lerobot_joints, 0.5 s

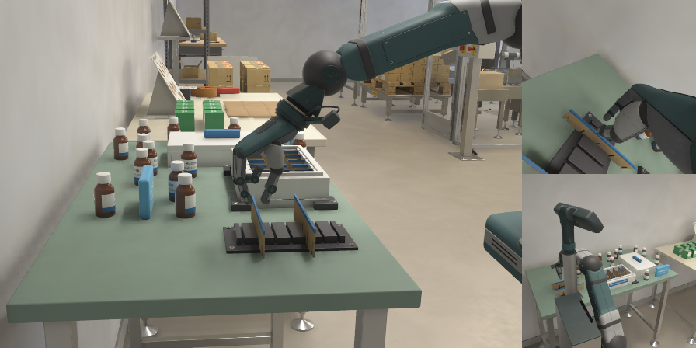R joints -95 32 79 32 -1, -10 665 95, 1 0 -100, -10 100 0, 4, tips 15 33 124, 15 61 126, 6 44 74. Torso joints 492. Base. Camera -988 709 393, 97 -5 -26, -5 -100 2
{"j1.pos": -94.7, "j2.pos": 31.6, "j3.pos": 79.3, "j4.pos": 32.0, "j5.pos": -1.1, "grip.pos": 4, "thumb_x.pos": 15.4, "thumb_y.pos": 33.2, "thumb_z.pos": 124.4, "index_x.pos": 15.5, "index_y.pos": 60.8, "index_z.pos": 125.7, "middle_x.pos": 5.9, "middle_y.pos": 43.6, "middle_z.pos": 74.3, "t1.pos": 491.9, "forward.pos": 0.0, "left.pos": 0.0, "turn_left.pos": 0.0}

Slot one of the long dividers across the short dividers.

{"j1.pos": -94.7, "j2.pos": 31.6, "j3.pos": 79.4, "j4.pos": 31.9, "j5.pos": -1.1, "grip.pos": 4, "thumb_x.pos": 15.3, "thumb_y.pos": 33.3, "thumb_z.pos": 124.4, "index_x.pos": 15.3, "index_y.pos": 61.6, "index_z.pos": 125.9, "middle_x.pos": 5.8, "middle_y.pos": 43.7, "middle_z.pos": 74.3, "t1.pos": 491.9, "forward.pos": 7.3, "left.pos": 0.0, "turn_left.pos": 0.4}
